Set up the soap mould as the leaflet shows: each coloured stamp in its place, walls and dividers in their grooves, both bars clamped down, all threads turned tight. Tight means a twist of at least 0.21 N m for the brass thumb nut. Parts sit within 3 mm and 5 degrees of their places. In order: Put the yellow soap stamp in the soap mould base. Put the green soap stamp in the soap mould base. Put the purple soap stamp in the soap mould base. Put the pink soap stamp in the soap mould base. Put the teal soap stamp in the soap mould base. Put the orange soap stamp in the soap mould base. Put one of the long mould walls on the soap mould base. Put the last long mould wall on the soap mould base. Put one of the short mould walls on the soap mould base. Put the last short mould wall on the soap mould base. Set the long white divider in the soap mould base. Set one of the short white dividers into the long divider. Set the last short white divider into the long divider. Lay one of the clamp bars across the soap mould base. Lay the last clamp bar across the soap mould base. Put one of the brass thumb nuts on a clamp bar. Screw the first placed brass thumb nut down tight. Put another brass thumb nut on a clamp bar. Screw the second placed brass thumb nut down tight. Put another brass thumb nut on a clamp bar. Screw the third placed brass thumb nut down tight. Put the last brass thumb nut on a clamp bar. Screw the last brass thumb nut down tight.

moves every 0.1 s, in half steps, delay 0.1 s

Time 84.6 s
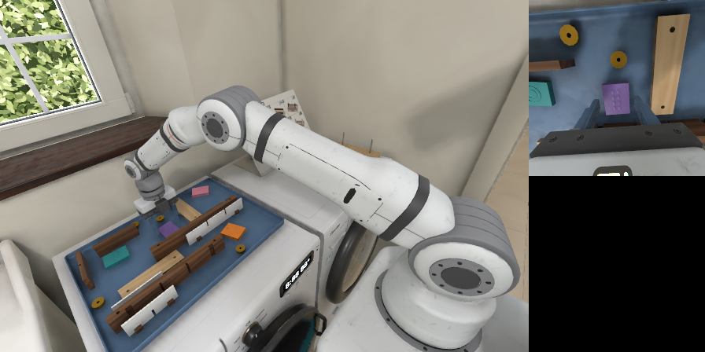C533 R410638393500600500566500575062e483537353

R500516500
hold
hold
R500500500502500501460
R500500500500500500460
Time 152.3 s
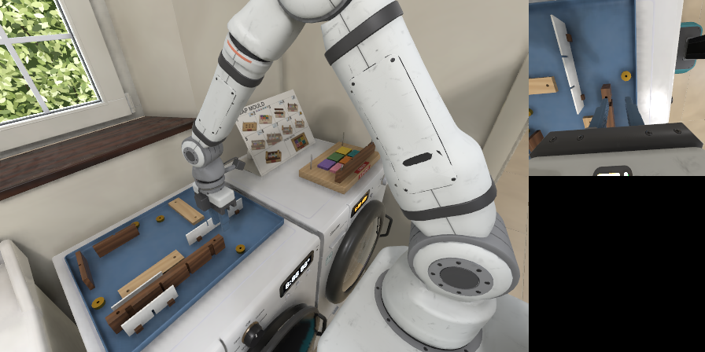C533 R460616367500600501574500432029e518490336

R404502425
R405502426
R408506429500498500500
R422518440
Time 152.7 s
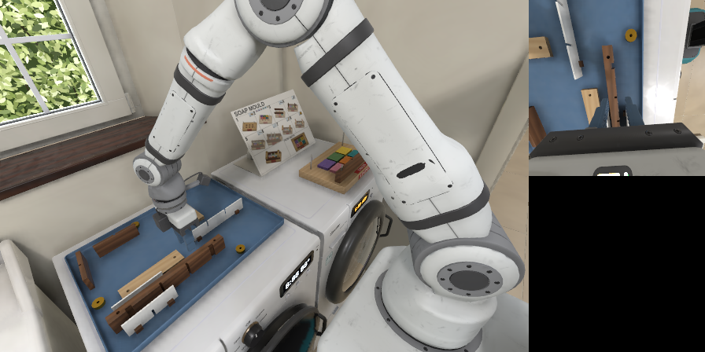C533 R440616352500600500574500432029e507495330

R441530455
R468538476
R489540491
R498528499
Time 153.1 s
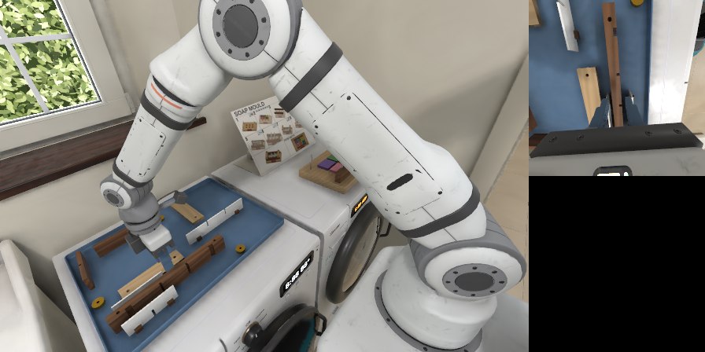C533 R430623344500600500574500433029e498502326

hold
R500500500
hold
hold
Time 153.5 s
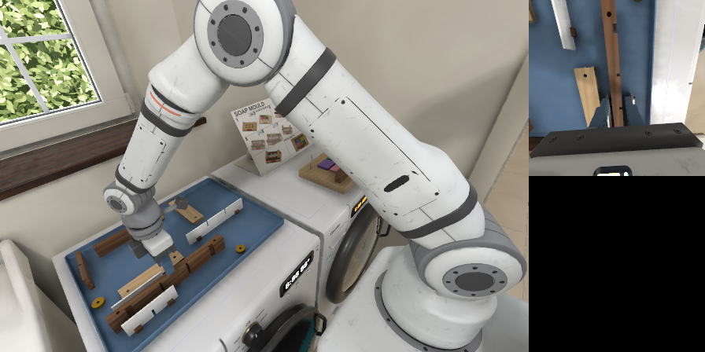C533 R430625344500600500574500433029e496504327

R500514500500502500500
R498532499
R498544499
R498544499
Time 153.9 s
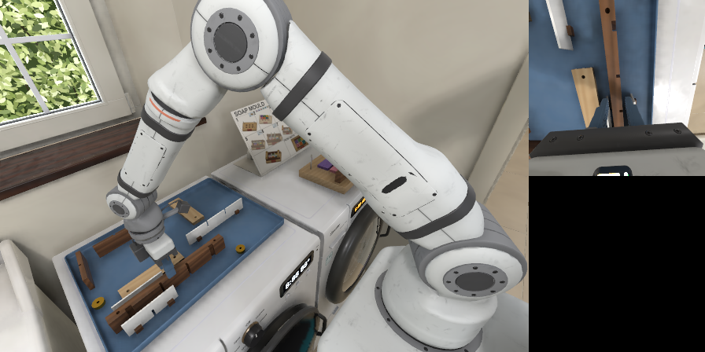C533 R430629344500600500574500432029e495505327

R500536500
R501532498500500500470
R499516502
hold
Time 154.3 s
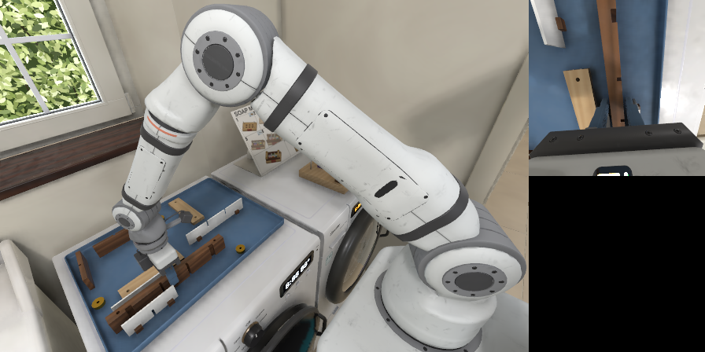C533 R429636344500600500573500432027e491509328

hold
hold
hold
hold
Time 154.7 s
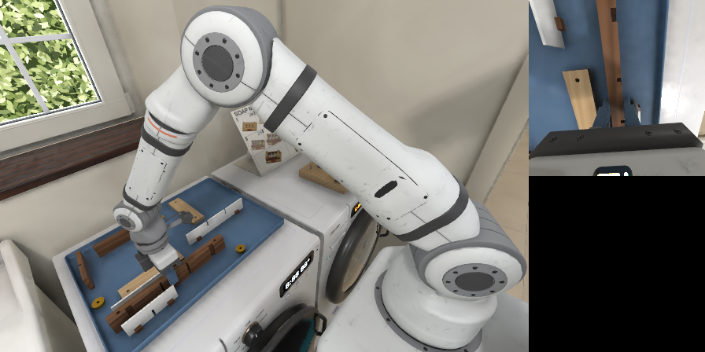C533 R430637344500600500574500432022e491510328

R500500500
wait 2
R500480500
R500458500
R502436501
R505428504
R513428513
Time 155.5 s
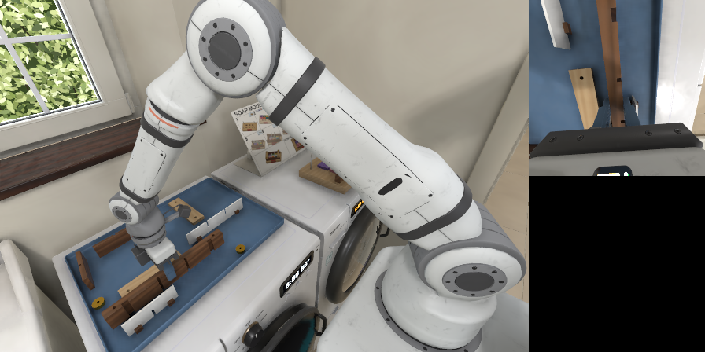C533 R430630344500600500574500432021e494506327

R523434526
R545448549
R563462569
R576476584
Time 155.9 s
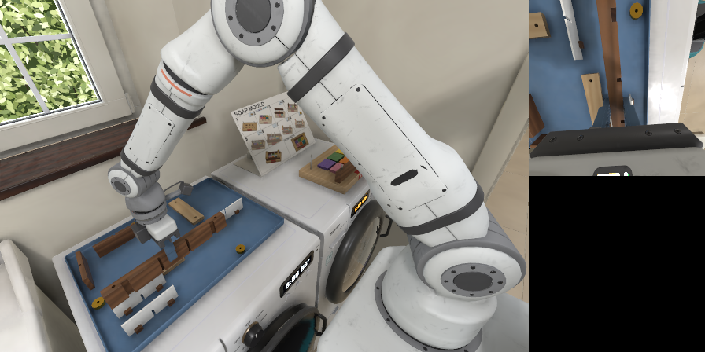C533 R434617350500600500574500432021e503498328

R579484590
R582490589
R582490589
R582488589
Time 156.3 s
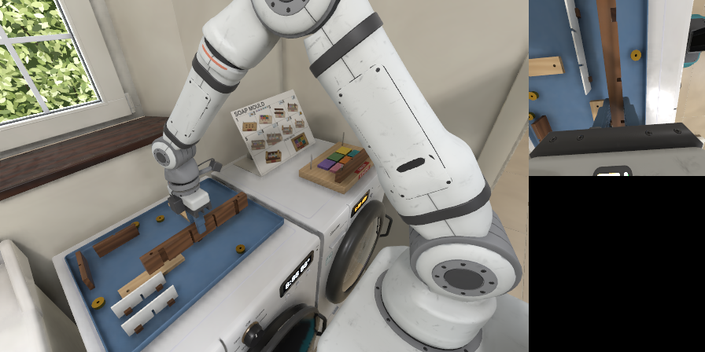C533 R450613367500600500574500432021e513493335

R582490589
R581490591500500500500
R581490591
R581488591
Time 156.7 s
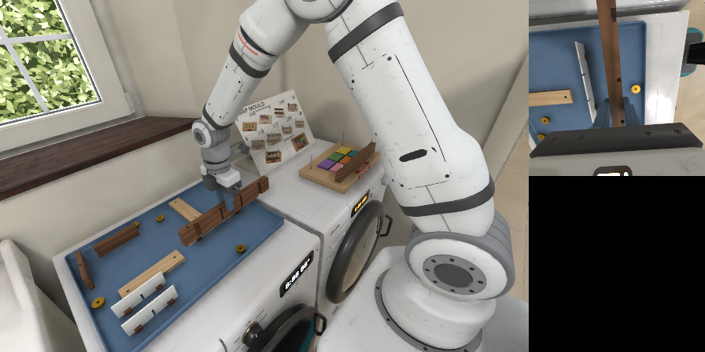C533 R467611385500600500574500432021e522491343

R582488589
R581488591
R582490592
R581490591
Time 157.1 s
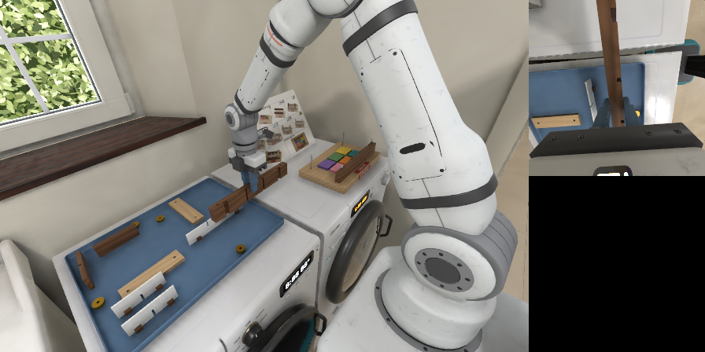C533 R484609404499600500574500432021e530490350

R581490591
R581490591
R581490591
R581488591
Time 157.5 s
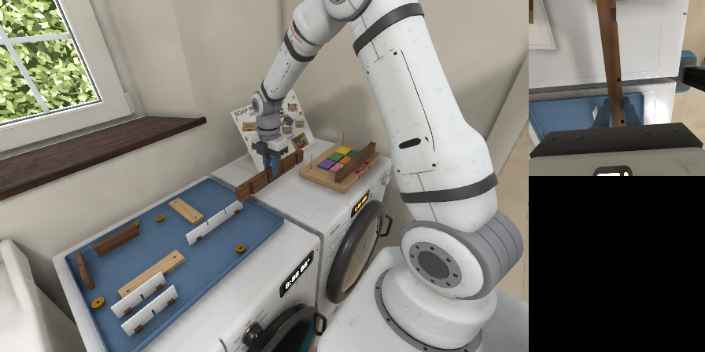C533 R501608422500600500574500432021e537492358

R582488589
R581490591500500500500
R581490591
R581490591
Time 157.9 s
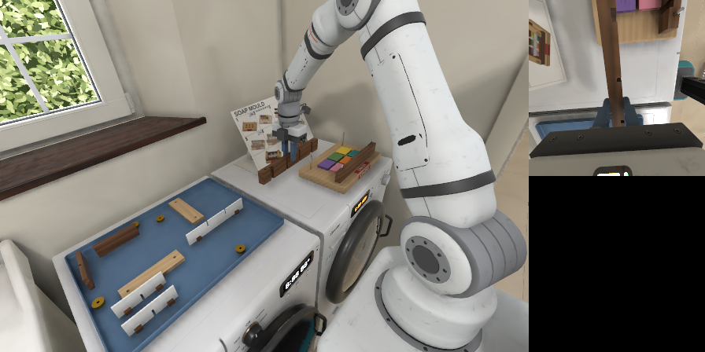C533 R517606440500600500574500432021e544496367

R581490591
R581490591
R581490591
R581490591
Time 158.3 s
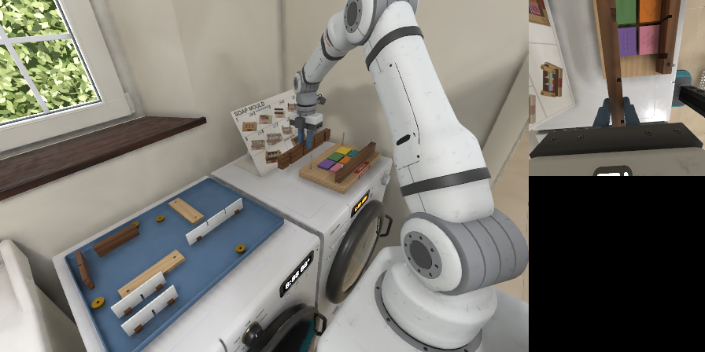C533 R534604459500600500574500432021e551503378

R581490591
R581492591
R579494587
R566508574
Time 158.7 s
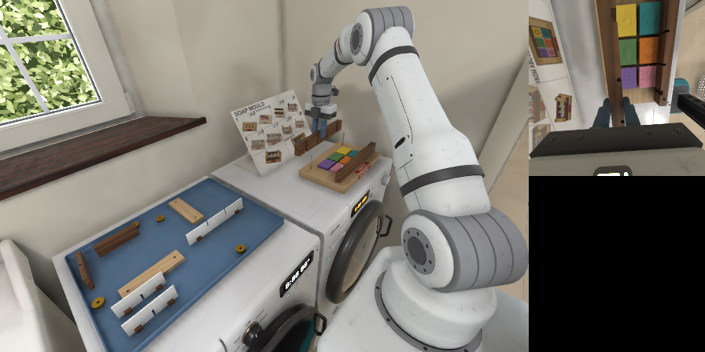C533 R551602477500600500574500432021e558514389

R550522556
R529536531
R511538512
R502526501
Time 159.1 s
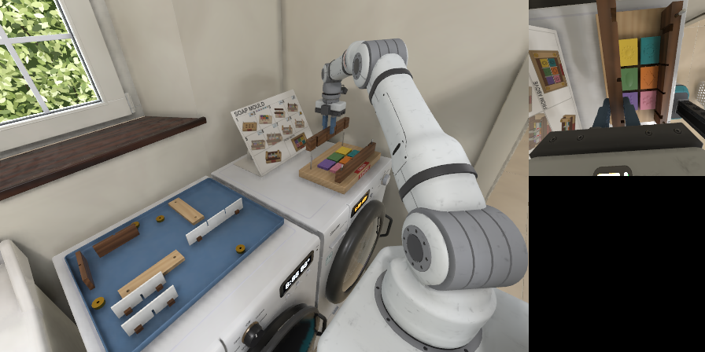C533 R561606489500600500574500432021e563528398

R498510499
hold
hold
hold
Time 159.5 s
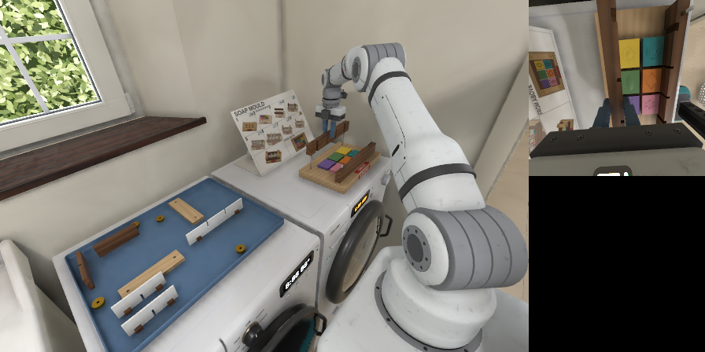C533 R562610489500600500574500432021e563529398

hold
R501502498500502500500
R501506498
R501510498
R500512500
R500512500
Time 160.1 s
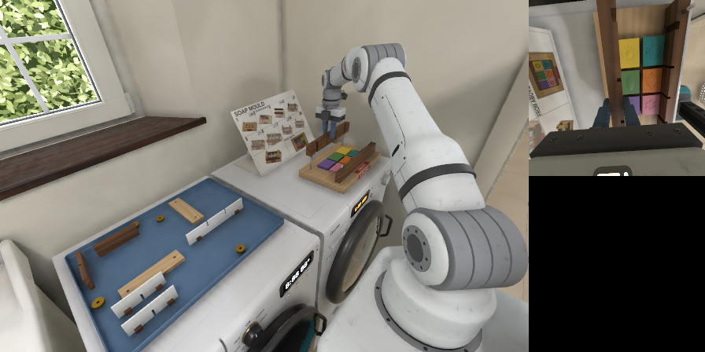C533 R562611489500600500573500432021e563529399

R500510500
hold
hold
hold
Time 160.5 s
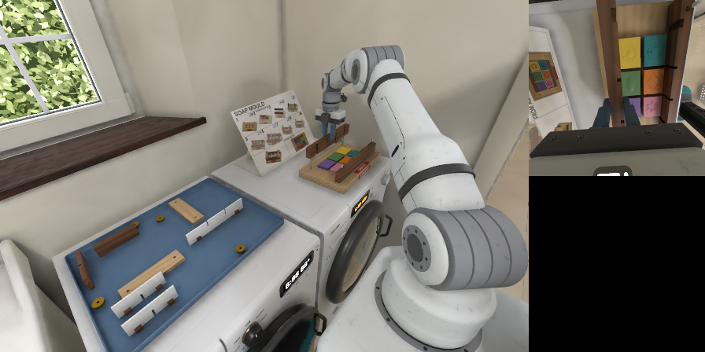C533 R562613489500600500573500432021e563530399

R500504500
R500510500
R500512500
R500510500
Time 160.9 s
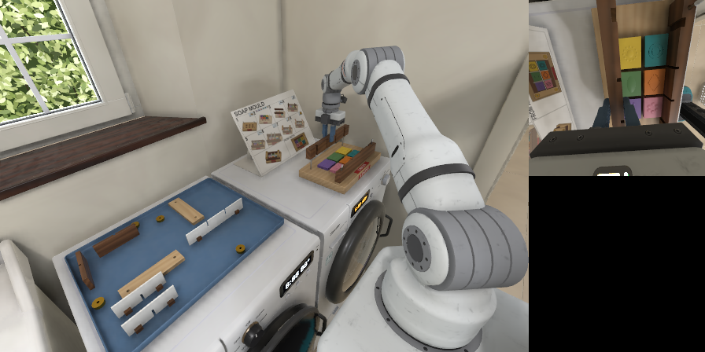C533 R562615489500600500573500432022e563531399

R501508498
hold
hold
R500514500
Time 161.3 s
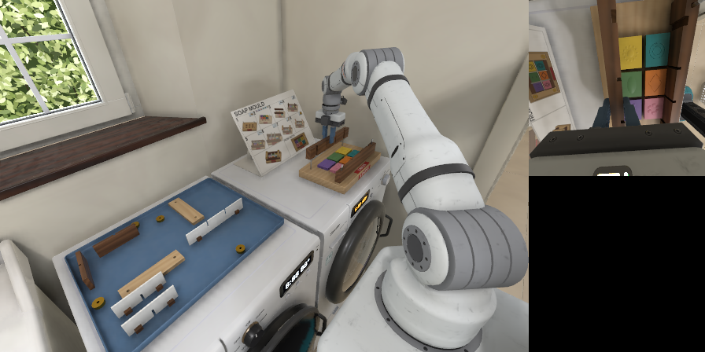C533 R562616489500600500573500432022e563531400

R500530500
R498546499
R498560499
R500542500
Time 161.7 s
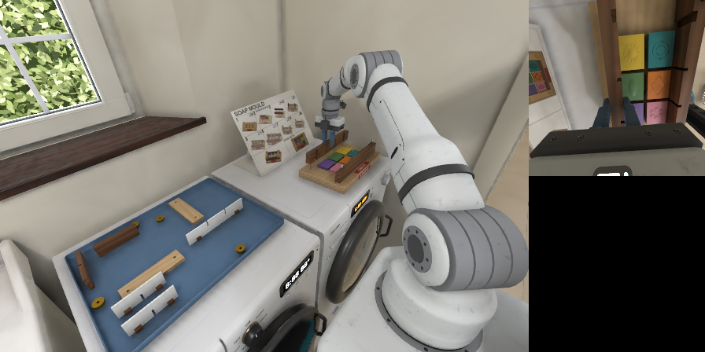C533 R562622489501600500573500432022e563533400

R501530498
R500526500
R500518500
hold
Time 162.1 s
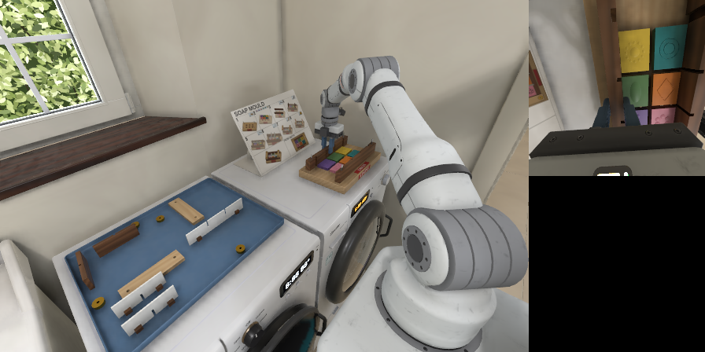C533 R562628489501600500573500432022e563536402

hold
hold
R500502500499500502510
R500502500499500502508
hold
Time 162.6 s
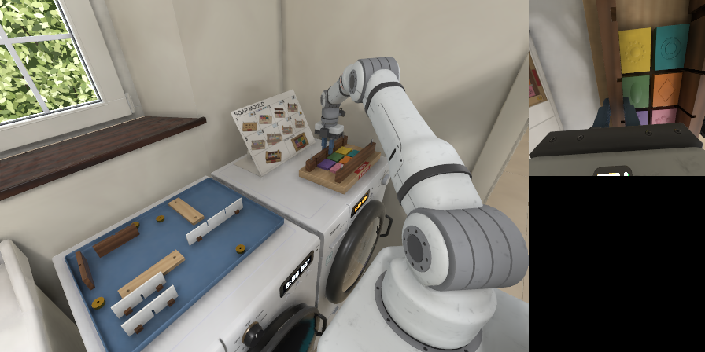C533 R562629489500600501573500432023e563536402

hold
hold
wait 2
R500478500
R497456497500500500514
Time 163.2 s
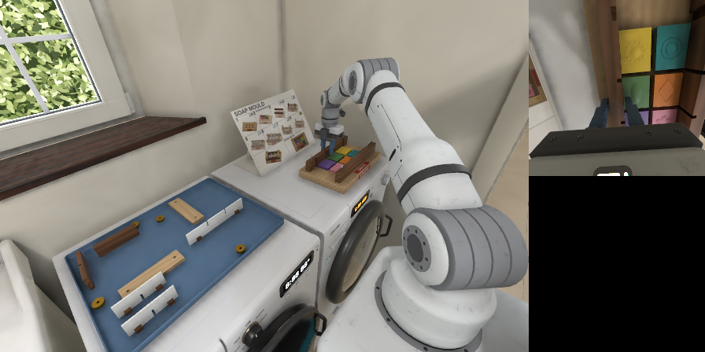C533 R562629489500600500573500432030e563537402

R485434490
R465432477
R436446461502500501500
R412470447503500503500
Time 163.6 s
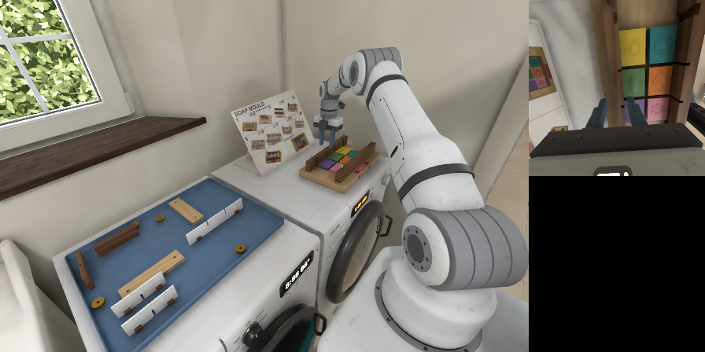C533 R559618487500600500573500432041e562529399

R400490440
R397498440502500501500
R397500440502500504500
R398500438
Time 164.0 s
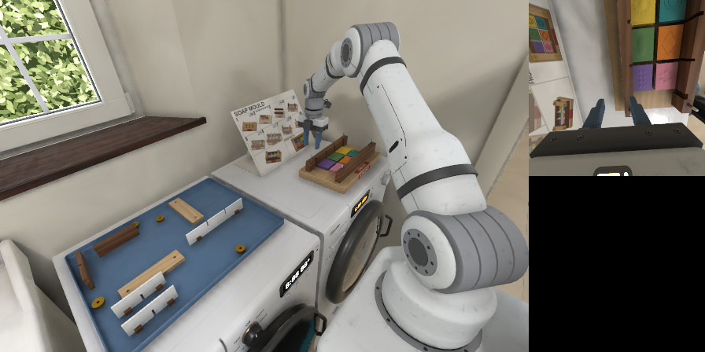C533 R539615476499600502573502432044e553518391

R399500437502500504500
R398500438
R398500438503500503500
R398500438
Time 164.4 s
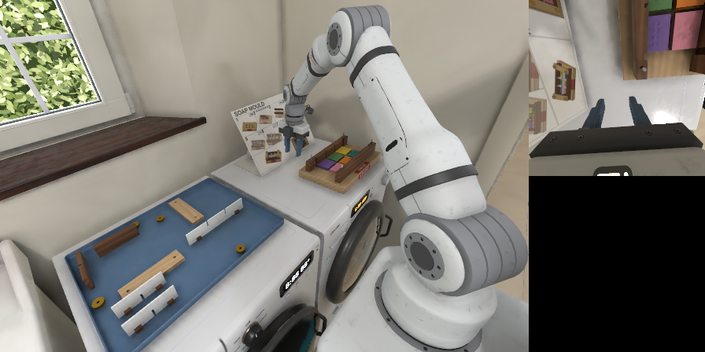C533 R518615464496600504573505432044e543511383

R398500438502500504500
R397500440
R398500441502500504500
R400502440
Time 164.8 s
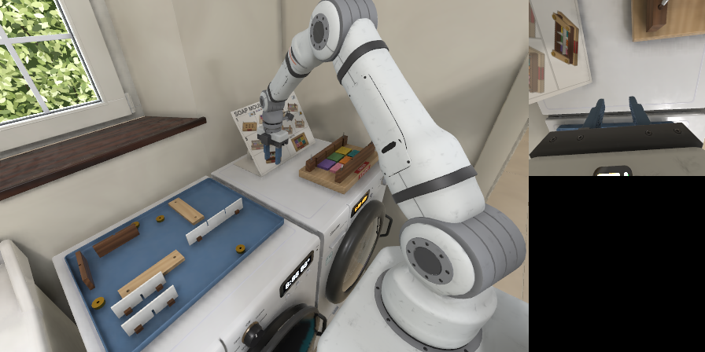C533 R498615451494600505573508432044e534507376

R398502438503498503500
R398500438503498503500
R397498440502500504500
R398500441502500504500
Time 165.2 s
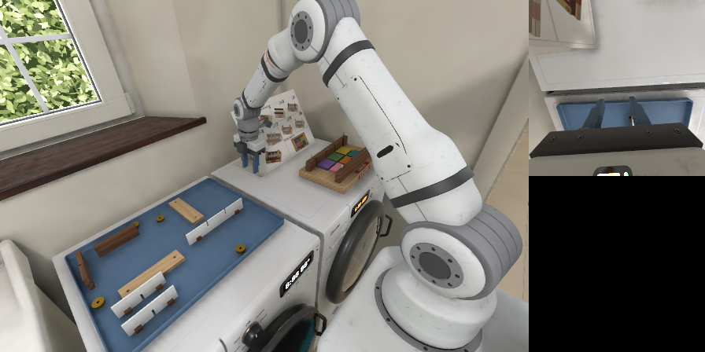C533 R477615439493599507573510433044e524506370

R398502441502500504500
R398502438503500503500
R398500438503500503500
R398500438502500504500
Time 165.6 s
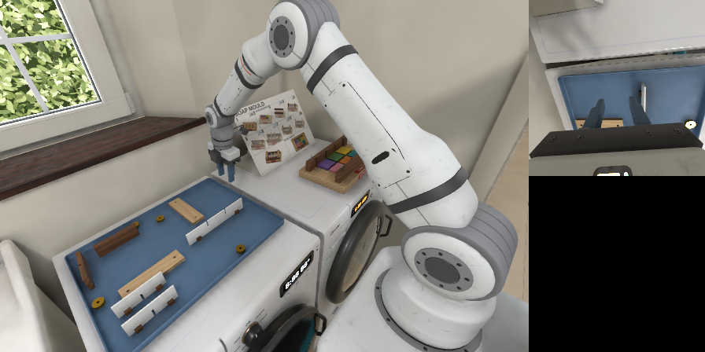C533 R456615427491599509573513432044e514508364

R398500441502500504500
R398502441
R397502440503498503500
R397500440
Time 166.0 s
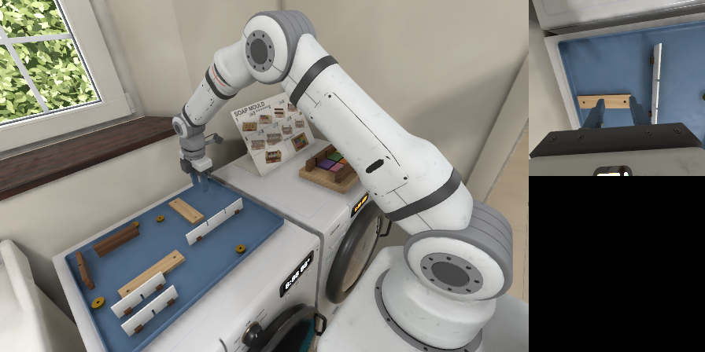C533 R435616415489599511572515433044e504512358

R398500438502500504500
R398502438502500504500
R398502438503500505500
R397500440
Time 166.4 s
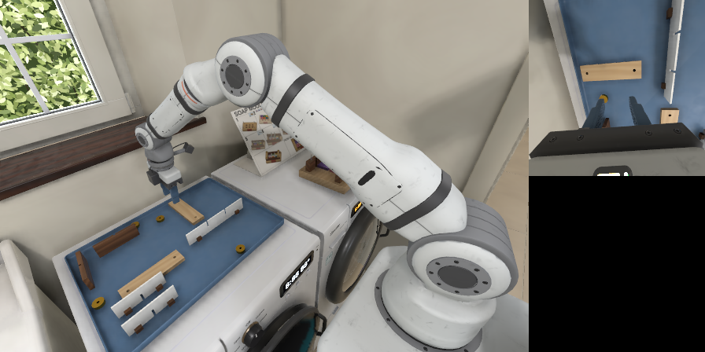C533 R414616403488598512572517433044e493519352

R397500440502500504500
R397502440502500504500
R398504441
R404506443503498503500
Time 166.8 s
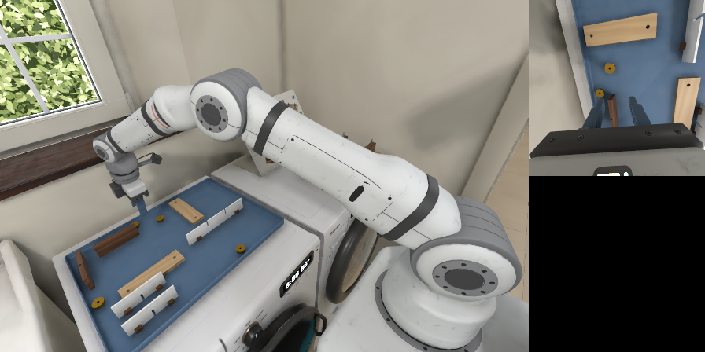C533 R393616391485598514572520433044e483531346

R420518453503498503500
R439530464
R467540481
R487540494500500503500
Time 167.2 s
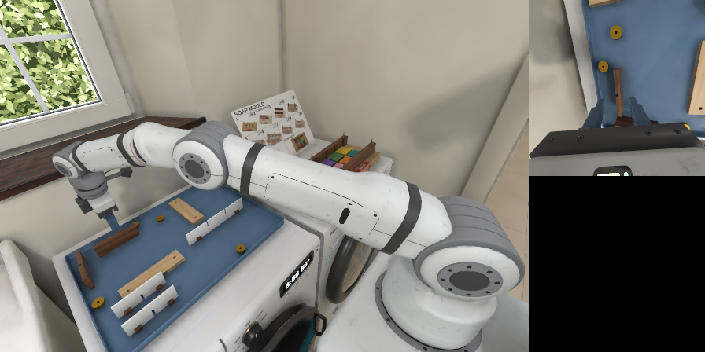C533 R377619381484598515572522434044e473551341

R499526502
hold
hold
hold
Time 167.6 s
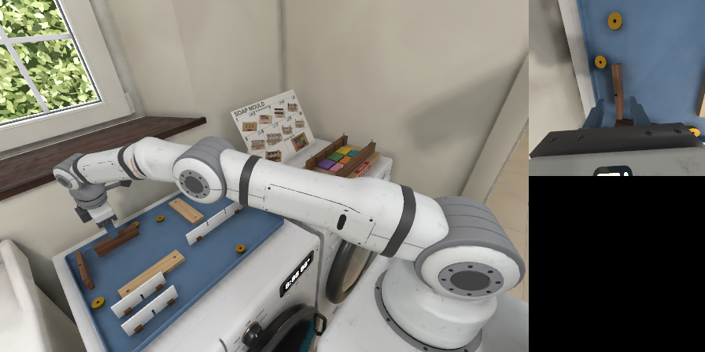C533 R375625380483597515572523434044e472555341

R504514501
R507528503
R506540502
R503540500
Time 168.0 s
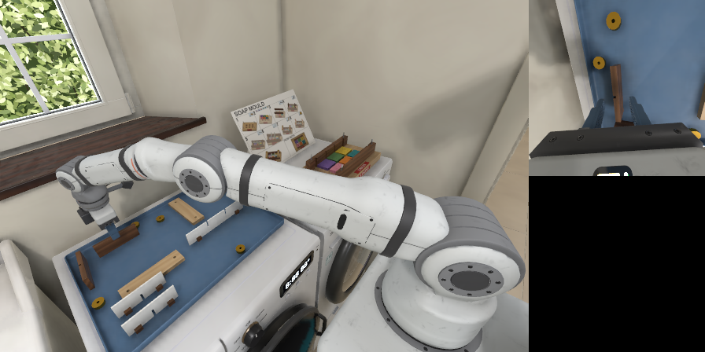C533 R375628380483597515572523434044e472555341

R501536498
R500526500
R500514500
hold
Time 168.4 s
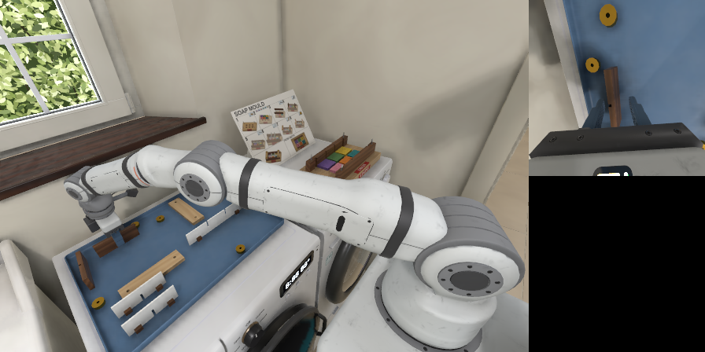C533 R376635380483597515572523434044e471558341

hold
R500498500500500500460
R502500501500500500460
R502500501500500500460
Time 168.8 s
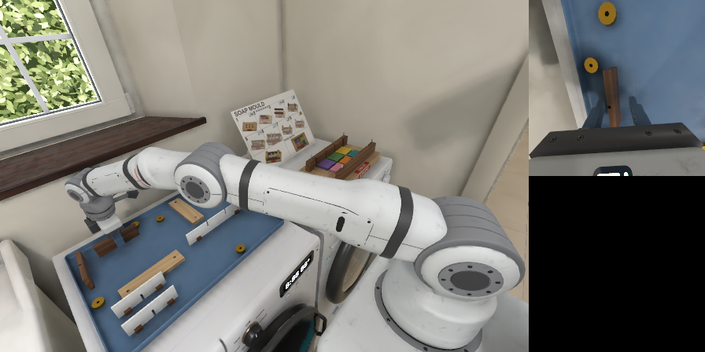C533 R376635380483597515572523434044e471558341

R500498500
R500498500500500500465
hold
hold
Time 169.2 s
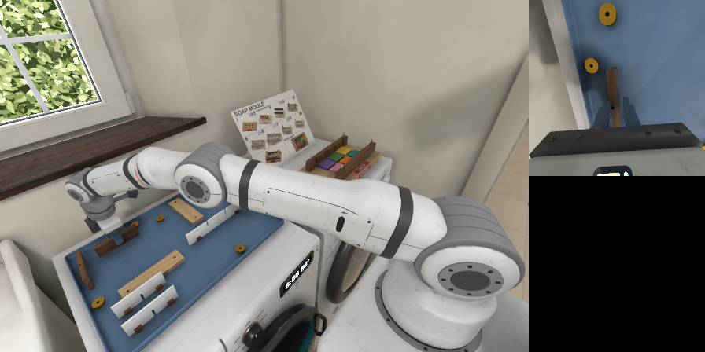C533 R376636380483597515572523434017e471558341

hold
hold
hold
R501478498
R503458500500502500500
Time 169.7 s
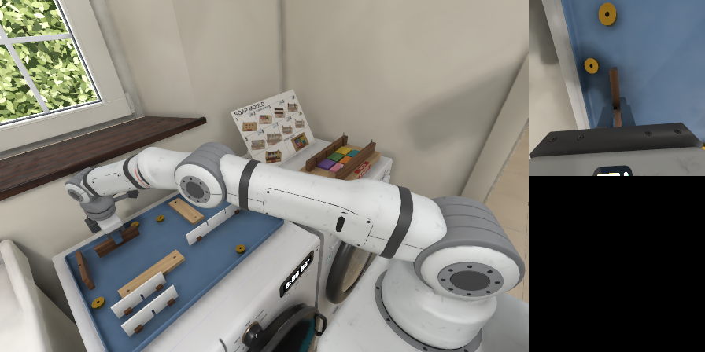C533 R376636381483597515572523434011e471558341

R513440506500504500500
R528440513498508499500
R557446525498514499500
R582458535498520496500
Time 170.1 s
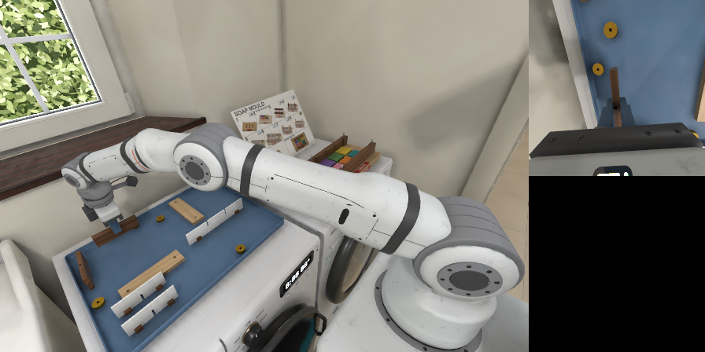C533 R379624382484598515569522431011e473549342

R601470543498524496500
R609480547497526497500
R613484548497528497500
R615484549495528496500
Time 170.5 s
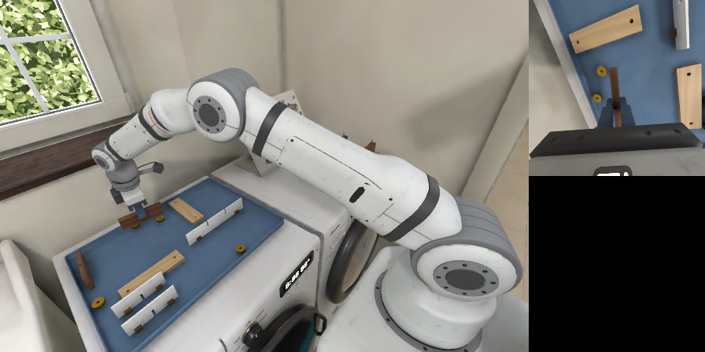C533 R400619391488598516557520420011e483529345

R613486548495528496500
R612488549495528496500
R610486548497528497500
R610484548497528497500
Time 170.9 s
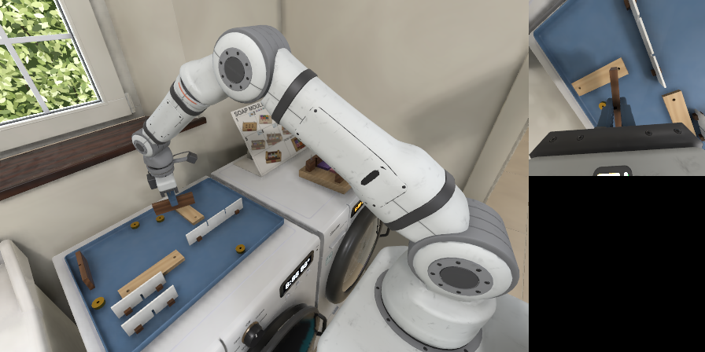C533 R422617401493599515540517410011e495515349

R612484546497528497500
R613486548497528497500
R612486549497528497500
R610486548497528497500
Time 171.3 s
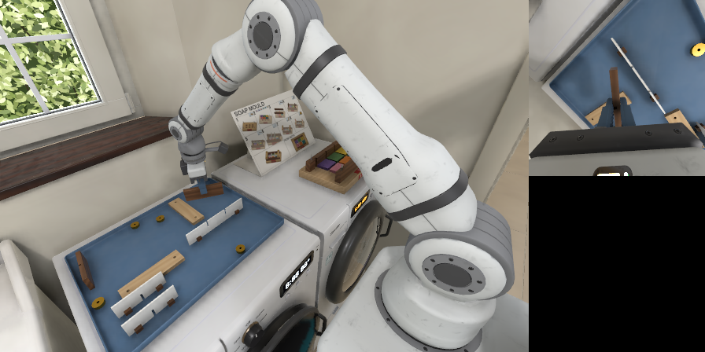C533 R445614410496599514522514404011e507506353

R610486548497528497500
R610486548496528499500
R610484548496528499500
R610486548496528499500
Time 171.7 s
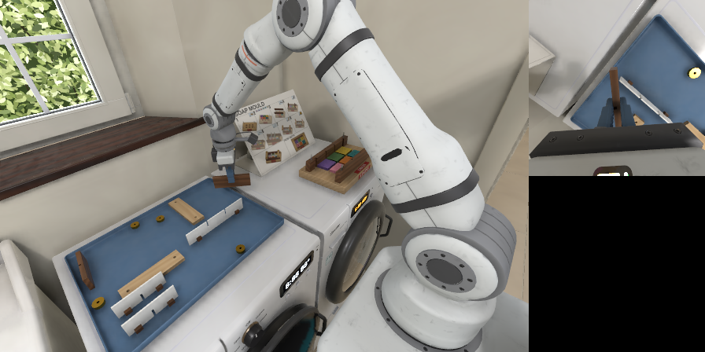C533 R468611420499599511503511401011e518500357

R609486547496528499500
R609486547496528499500
R610486548496528499500
R610486548497528500500
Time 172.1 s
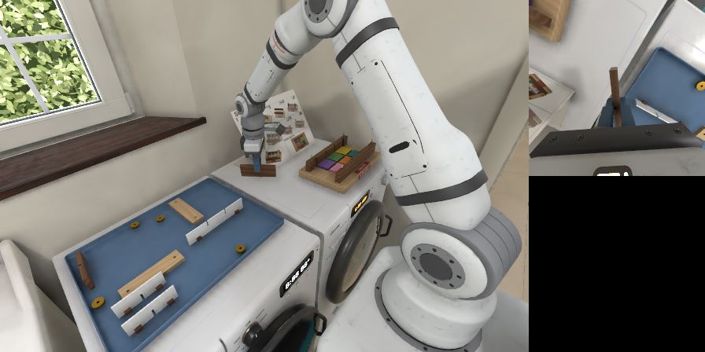C533 R490608430501600508483508402011e529496361

R610486548497528500500
R609486547497528500500
R609486547496528499500
R609486549497526500500
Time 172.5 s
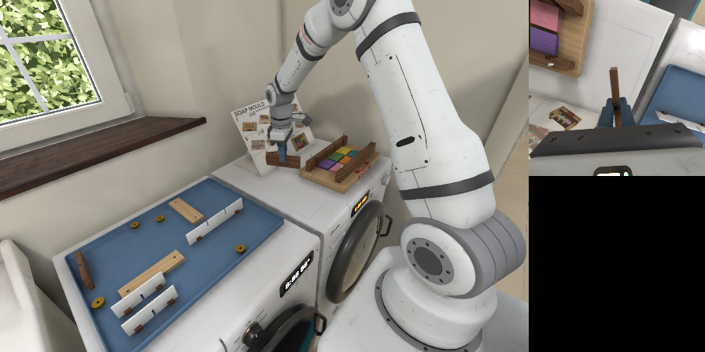C533 R512606439501600505464505407011e540495365

R609486549497526500500
R609486547497528500500
R609486547496528502500
R606490547496528502500
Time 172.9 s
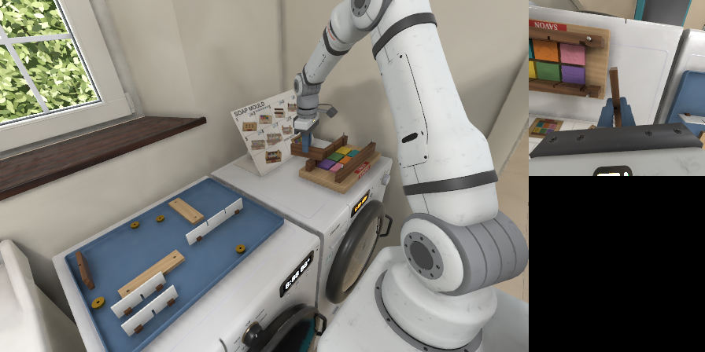C533 R535603449501600502447503415011e550496369

R599500544497526500500
R584512537499522502500
R557534525500514500500
R531554515500508500500
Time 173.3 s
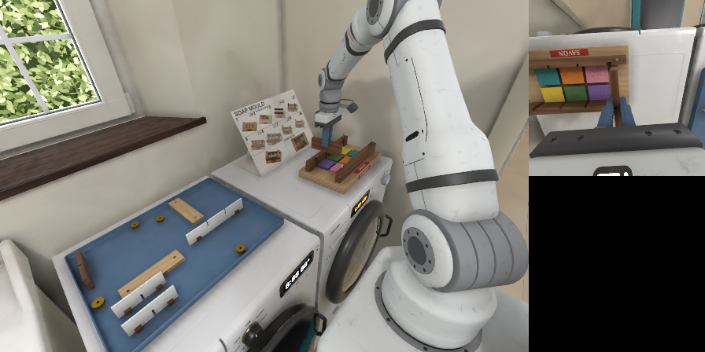C533 R554604457500600500433500425011e559499375

R511558506
R502548501
R500528497
hold
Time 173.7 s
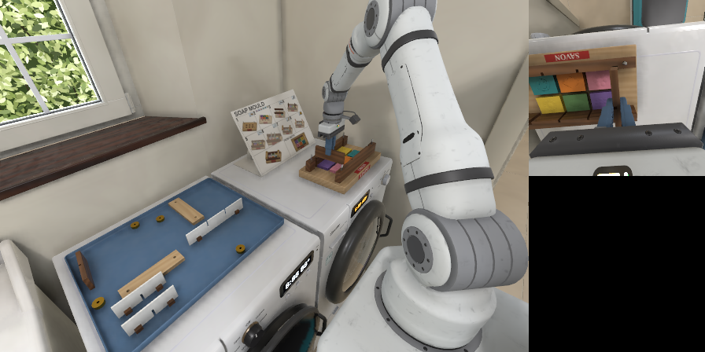C533 R556615458500600500432500427011e561504380

hold
R500498500
hold
R500502500
R500508500500498500500
